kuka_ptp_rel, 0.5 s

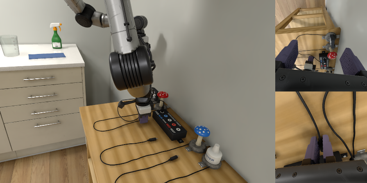R joints -13 34 -36 91 13 -54 72, 243 -281 862, 15 -1 -99, 54 84 7, 11. L joints 42 10 -70 87 44 -89 119, 445 -37 1091, 1 -8 -100, 79 -61 6, 94. Torso joints 760. Base. Camera -323 -729 1375, 67 59 -45, 69 -72 8

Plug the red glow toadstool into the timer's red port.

R: PTP_REL {A1 -12.25, A2 2.27, A3 13.43, A4 5.21, A5 14.50, A6 23.13, A7 11.05}
R: GRIP(0.4)
